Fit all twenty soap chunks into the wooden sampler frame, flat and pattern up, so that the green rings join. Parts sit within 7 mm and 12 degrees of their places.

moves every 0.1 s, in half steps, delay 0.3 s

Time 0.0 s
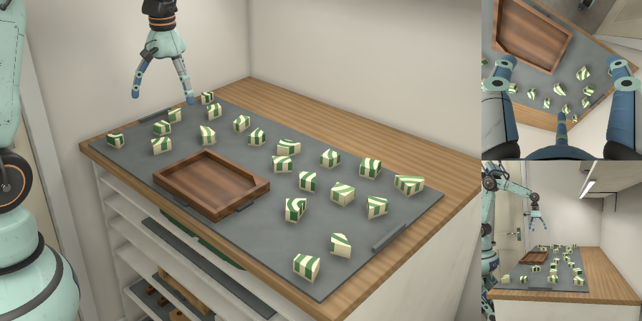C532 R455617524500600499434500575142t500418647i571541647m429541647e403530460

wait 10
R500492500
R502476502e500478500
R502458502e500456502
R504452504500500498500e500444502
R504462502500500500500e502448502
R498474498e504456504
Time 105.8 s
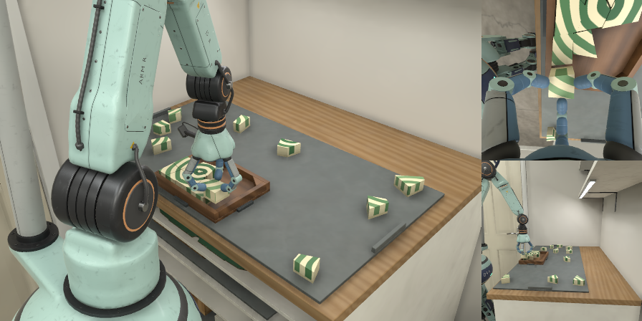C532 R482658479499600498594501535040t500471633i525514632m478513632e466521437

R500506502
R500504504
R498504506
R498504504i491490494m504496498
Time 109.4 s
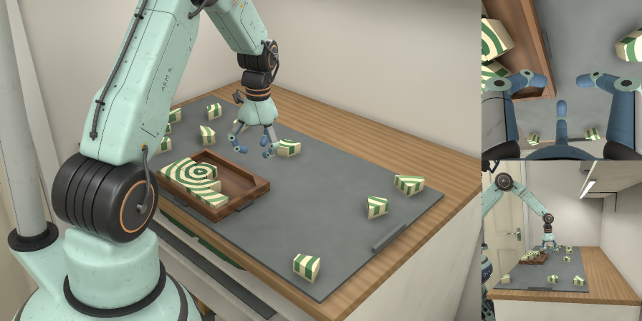C532 R510657518499600498600501505049t500467634i528516633m472516633e479537458

R550510571502516498500
R531514546502510498500
R515510523
hold
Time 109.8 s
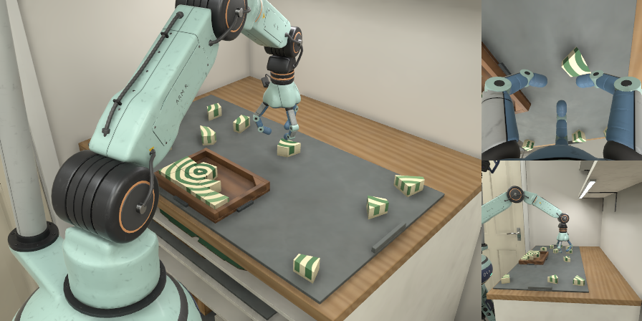C532 R525657540499600498599500490049t500467634i528516633m472516633e487555471

hold
hold
R500512500
R500524500
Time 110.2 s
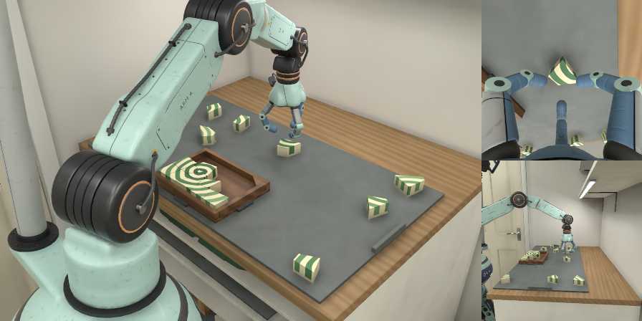C532 R528659544500600498599500487049t500467634i528516633m472516633e489563474

R502534500
R502540500
R500534500
R500520500
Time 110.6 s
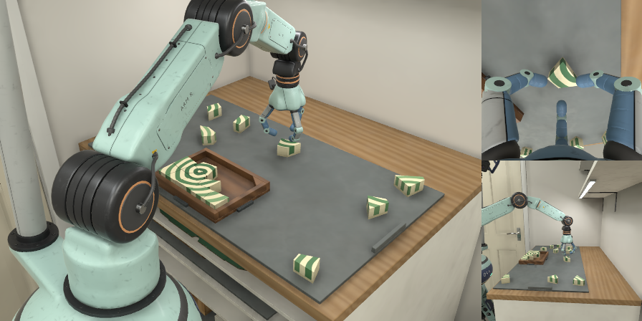C532 R528662544500600499599500487049t500467634i528516633m472516633e489564475

R500510500
R500504500
hold
hold
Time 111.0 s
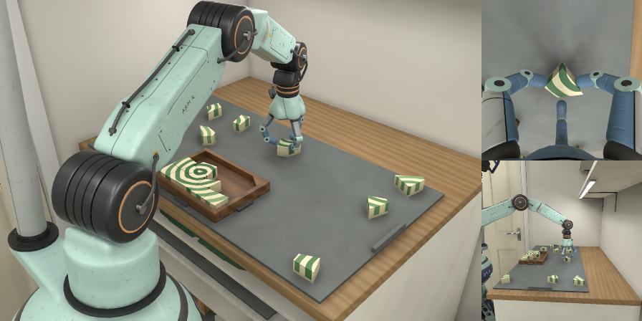C532 R528669544500600499599500487049t500467634i528516633m472516633e490567476

R500502500t500511499i490495499m510495499
Rt500502499i497498499m503499499
Rt500503499i497498500m503499500
Rt500502499i499499499m501499499
Rt500506498i495497498m505497498
Rt500507498i493496497m507496497
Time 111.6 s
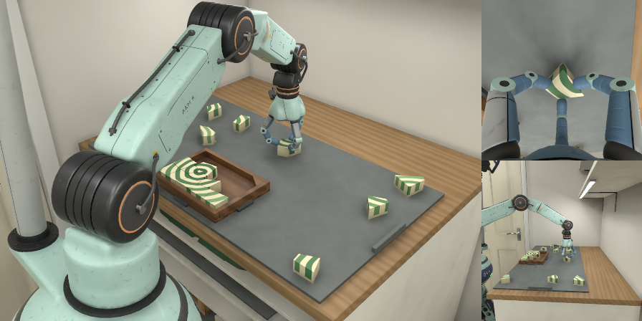C532 R528669544500600499599500487039t500472633i523514632m477514633e490568476

hold
Rm507496497
R500494500t500507497i492495496m508495496
R500484500
R500466500t500508496i491495495m509494495
R496452498500498500500i490494495m510494495
R487444489500486500500t500509495i490494494m511493494
R472450474498470500500
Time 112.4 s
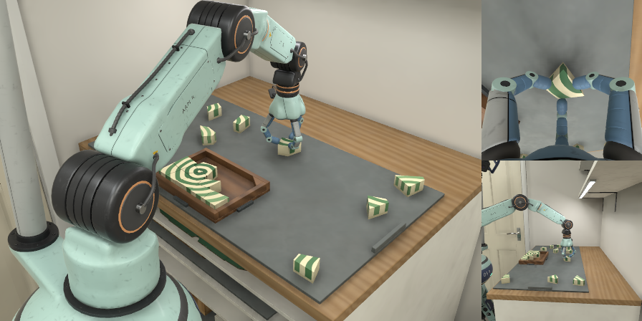C532 R528667544500600499599500487037t500474633i523513632m477514633e490567476

R447468453498446500500
R426488433500424500500
R415498421500412500500
R413500418498408502500
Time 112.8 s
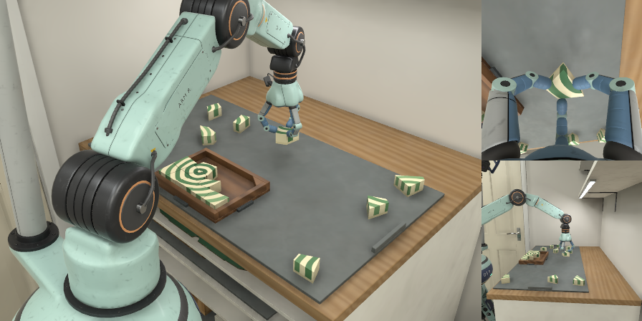C532 R525657541500600499600500498037t500474633i523514632m477514633e487558472

R411500418498406502500
R411500420498408502500
R413500420498410500500
R418502427498416500500
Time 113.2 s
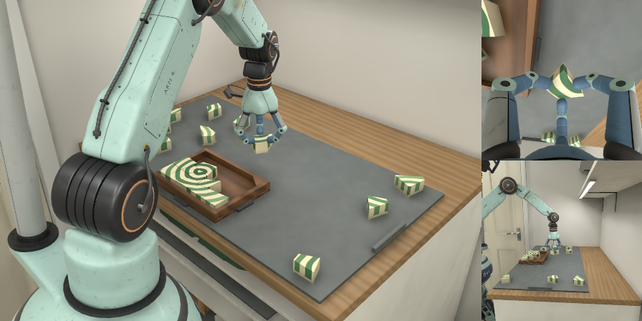C532 R507655525501600499581500558037t500474633i523514632m477514633e478541462

R439508444498436502500
R464516468498462502500
R483512485498480502500
R496504496
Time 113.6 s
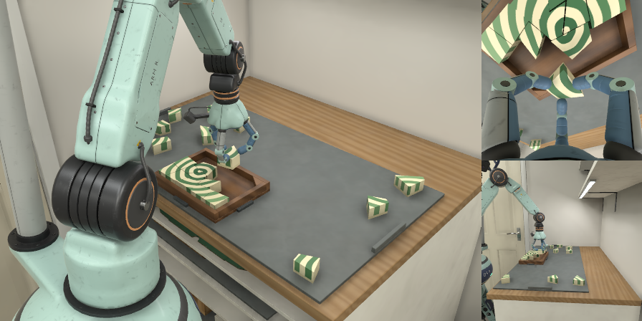C532 R488655508501600500527500596037t500474633i523514632m477514633e469529451

hold
hold
hold
R500502500
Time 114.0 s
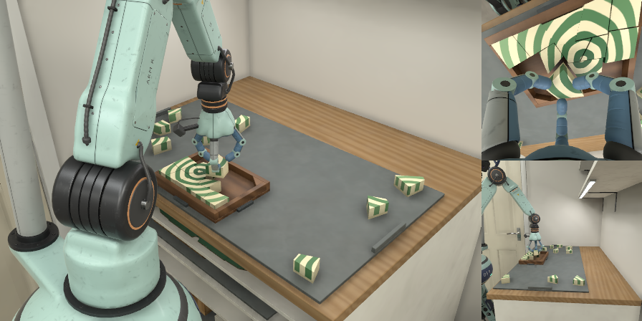C532 R483658503501600499508501600037t500474633i523514632m477514633e467528450

R500508500
R500510500
R500510500
R498510498
R496510498
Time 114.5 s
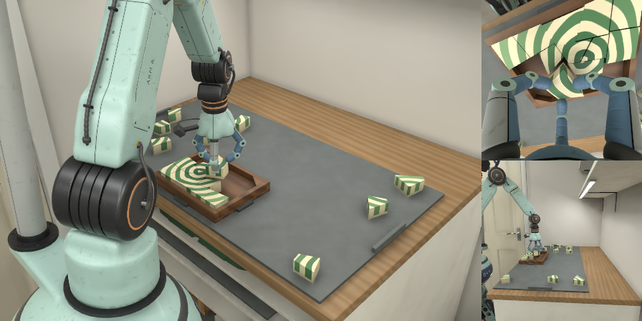C532 R483658503500600499509501600037t500474633i523514632m477514633e467528451

R496510500
R498512500
R500512500
R500510500
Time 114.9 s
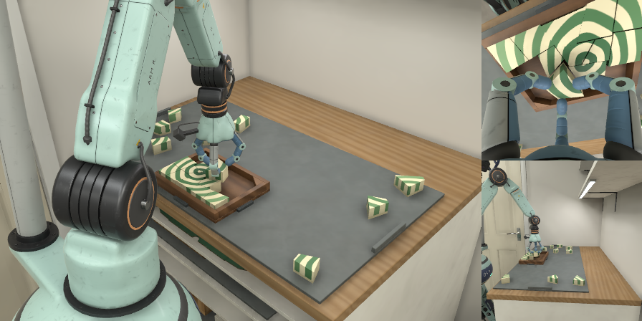C532 R483661503500600499509501600037t500474633i523514632m477514633e468529452

R498510500
R498510500500502500500
R498510498
R496508498500502500500
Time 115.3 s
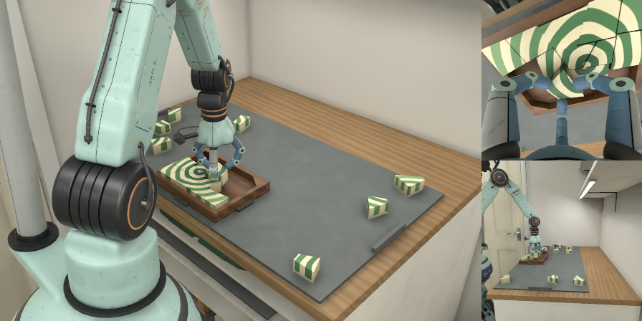C532 R483663503500600499509501600037t500474633i523514632m477514633e468531454

R496506500
R500502500500502500500
hold
hold
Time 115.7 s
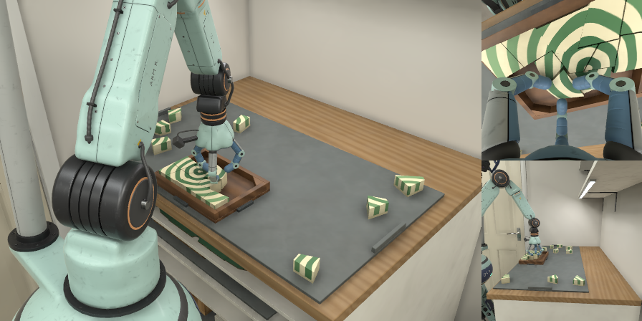C532 R482665503500600499510501599037t500474633i523514632m477514633e468531455

R500498500t500508496i492494496m510495495
R498496502t500503498i497498498m504498498
R498492500t500499500i501500500m499500500
R500486500t500497500i502502500m497501500
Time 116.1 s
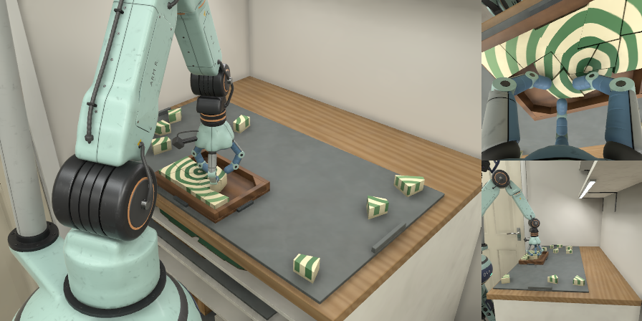C532 R482666503500600499511501599037t500474633i523514632m477514633e468532455

R500474500t500495500i504502500m496502500
R504464498i503502500
R518468493500508500500
R539478488500518500500
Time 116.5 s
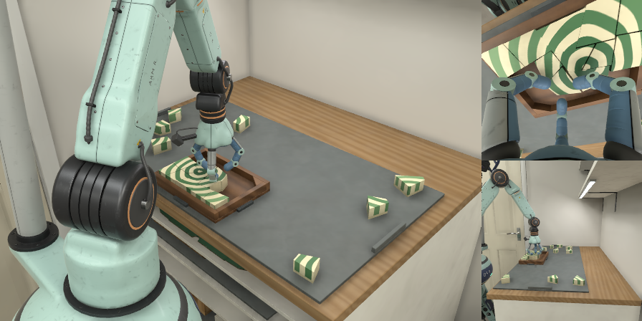C532 R482663503500600499511501599040t500473633i524514632m476514633e468531454

R575488479500534500500
R606496470500548500500
R624500464500556500500
R627500462500558500500
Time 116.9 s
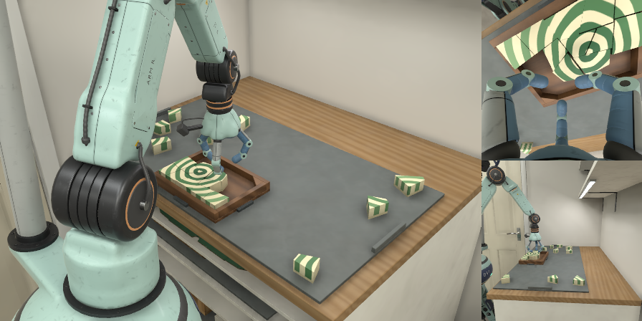C532 R488657501500600499520501598046t500469633i526515632m473516633e468528449

R629500462500560498500
R631502462498560498500
R629500462498558498500
R629500462500558498500
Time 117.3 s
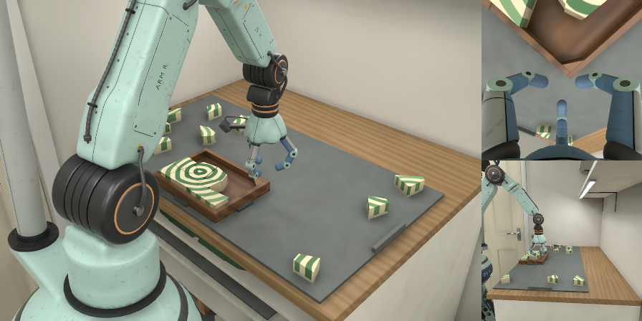C532 R515657493499600500559501581046t500469633i526516632m473516633e479529446

R631500462500560498500
R627500462498560498500
R624500464498558498500
R614502467500552498500
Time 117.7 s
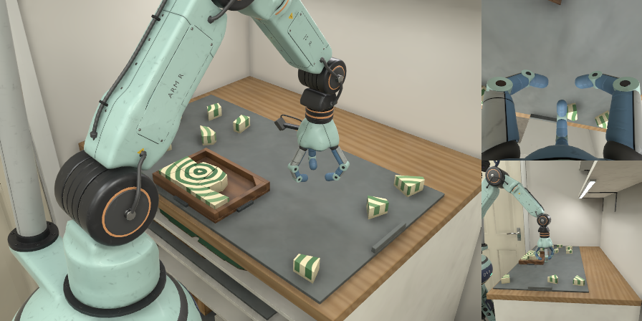C532 R542657485499600499588501547046t500469633i526516632m473516633e492535443

R588510473500540498500
R555514483500524498500
R522510493500510498500
R506504498500504498500
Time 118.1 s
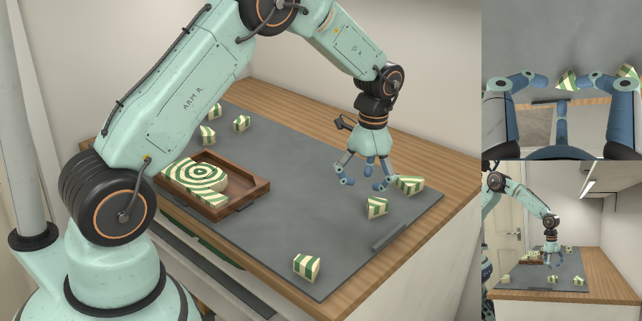C532 R568657477499600499600501507046t500469633i526516632m473516633e506544441

hold
hold
R498510502
R498524502
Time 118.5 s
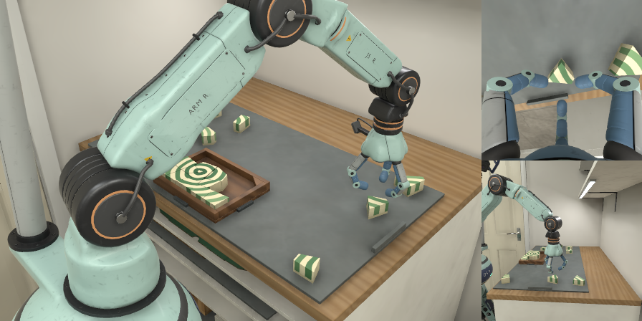C532 R573659475499600499600501499046t500469633i526516632m473516633e510548440

R500534500
R500538500
R500534500500500498500
R500522500
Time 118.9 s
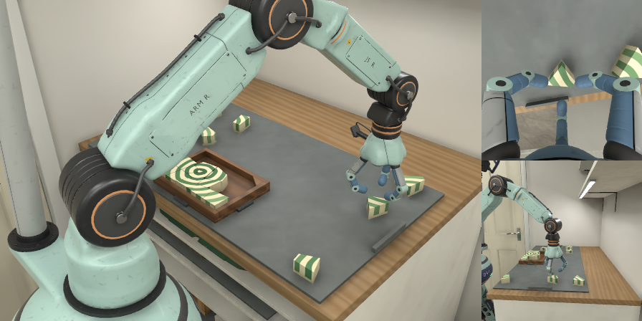C532 R573662476499600499600501500046t500469633i526516632m473516633e511549441

R500510500
hold
hold
R500502500t500504500i495497500m505497500
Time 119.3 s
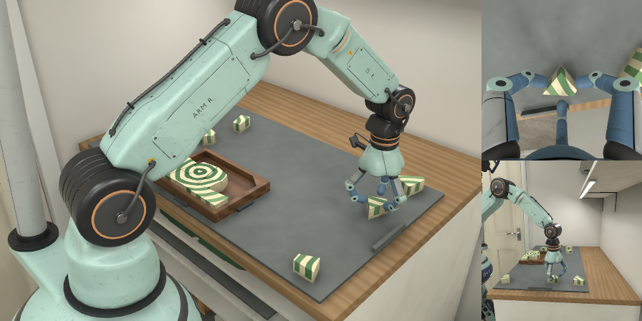C532 R573668476500600499600500500046t500469633i526516632m473516633e513552442

Rt500510500i490494500m511494500
Rt500511500i490494500m511494500
Rt500501499i499499499m501499499
Rt500502498i498498497m502498497
Ri497498497m503498497
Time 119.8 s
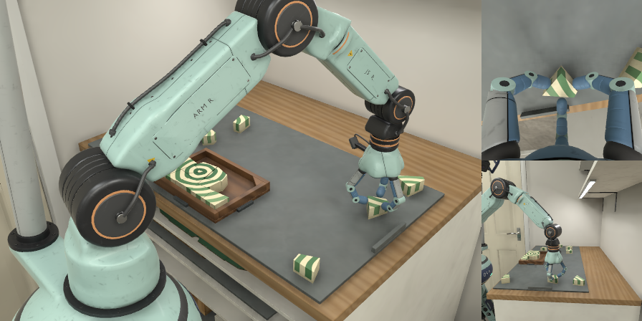C532 R573669476500600499600500500033t500475633i521512633m479513633e513552442

Rt500504499i496497498m505497498
Rt500504499i495497498m505497498
Rt500505498i494497497m506497497
Ri493496496m506496496
R500494500t500506497m507496496
R500484500i492495495m508495495
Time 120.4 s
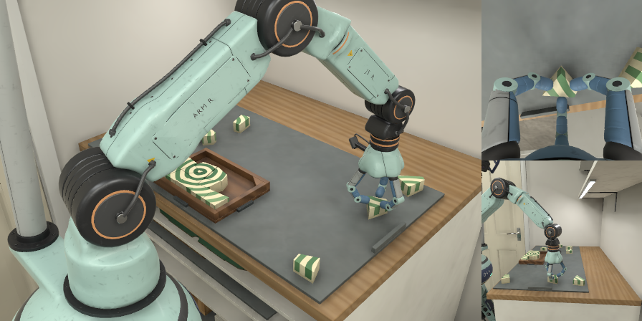C532 R573669476500600499600500500029t500477632i519511632m481511632e513552442

R500466500t500507496i491495495
R496454500498498502500m509494494
R482446503500494502500
R461450508500488500500
R429468512500476500500
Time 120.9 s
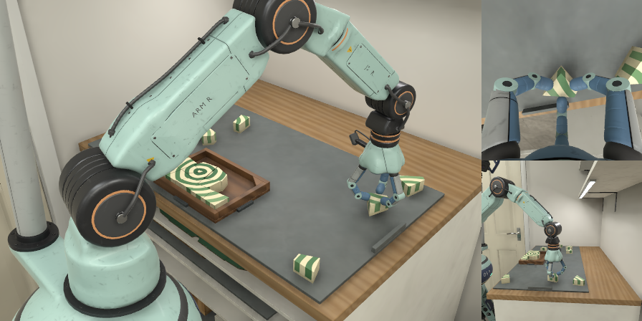C532 R573665476500600499600500500029t500477632i519511632m481511632e512551442

R399488516500466500500
R385500519500460500500
R377500520500458502500
R377500520500458502500
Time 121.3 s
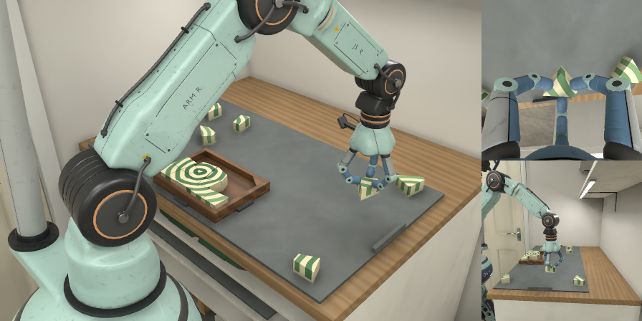C532 R564655477500600499599500510029t500477632i520511632m481511632e504542440

R377500518500458502500i490496494
R377500518498458502500
R377500520500458502500
R377500520500460502500
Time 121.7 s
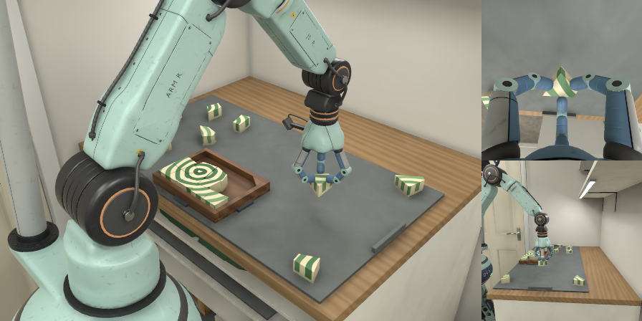C532 R538655481501600499592500540029t500477632i520511632m481511632e490532440

R377500520500460502500
R381500519500460502500
R391502517500462502500
R419510513500472502500
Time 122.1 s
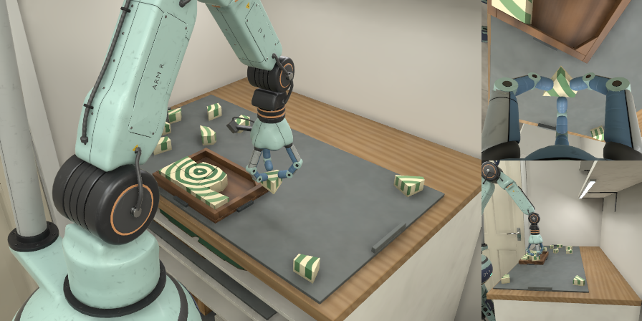C532 R511655485501600499574500567029t500477632i520511632m481511632e477526441

R449514511500484504500
R476512507500492504500
R494504502
hold
